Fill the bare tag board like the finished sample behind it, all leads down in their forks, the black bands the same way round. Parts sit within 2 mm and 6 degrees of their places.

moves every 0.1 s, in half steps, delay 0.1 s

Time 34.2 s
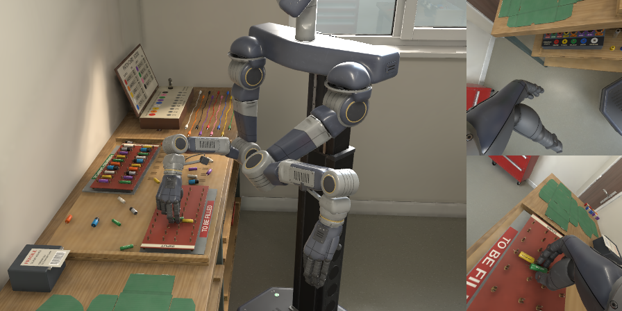C527 R457728600500600500486500401014t515532625i524561626m506561625r490540566l479539560e516703668 L562707513533591527570458558096t515512623i521394624m504394625r487393622l472396602e526671571

Rt500502499i500498499m500498500
Rt500506498i500497498m500498499r500500499l500500499
Rt501508497i499497498r500500497l500500497
Rm500498499
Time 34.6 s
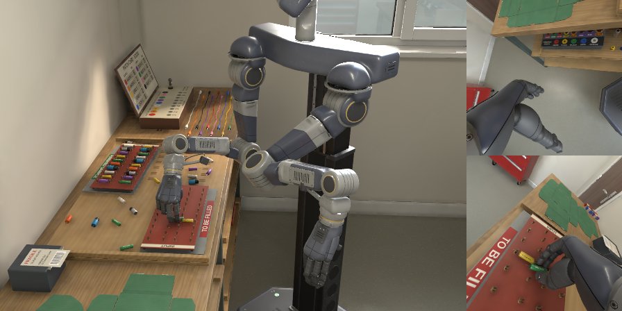C527 R457728600500600500486500401010t515533625i524558625m506559625r490540566l479539559e516703668 L562707512533591527570458558096t515512623i521394624m504394625r487393622l472396602e526671571

Rm500497499r500500497
R502502498r500500497l500500498
hold
Rr500501498l500501498
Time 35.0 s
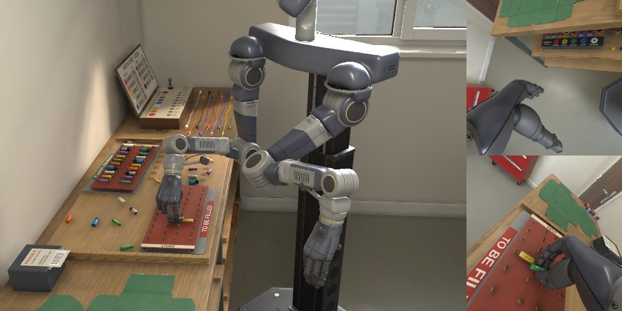C527 R457728600500600500486500401010t515533624i523557625m506559625r491540562l479539556e516703668 L562707513533591527570458558096t515512623i521394624m504394625r487393622l472396602e526671571

R502498500
R502494500
R502482500r499501499l500501499
R502468500
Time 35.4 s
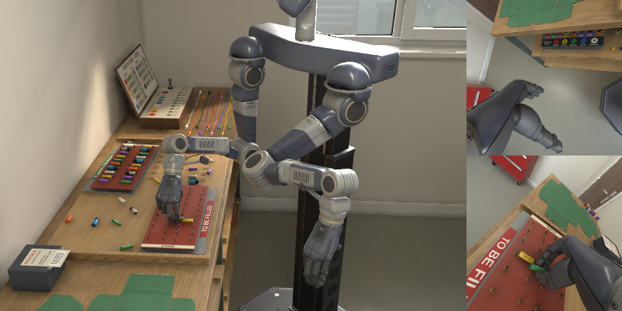C527 R457727600500600500486500401008t515534624i523556625m506558625r491541560l478540555e516703668 L561707513533591527570458558096t515512623i521394624m504394625r487393622l472396602e526671571

R507460505i500499500
R512458512500498500500t500502500i500499500r500501499
R525466520500496500500
R541482528500494500500t499499502i501497501m500497501r500499507l501498506
